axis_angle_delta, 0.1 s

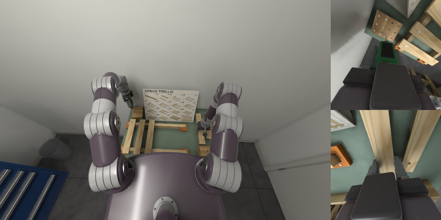R 397 -291 30, 0 0 -100, -4 -100 0, 44. L 570 280 185, -1 1 -100, -96 -29 0, 46. Base. Camera 14 -1 905, 56 0 -83, 0 -100 0

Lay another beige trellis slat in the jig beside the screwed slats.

right position: 0.1 0.0 0.9; rotation: 0.65 0.18 -0.74 0.1; gripper: 3.4
left position: 0.0 0.0 1.1; rotation: -0.80 -0.46 -0.39 0.2; gripper: 3.6
base: 0.0 0.0 0.0
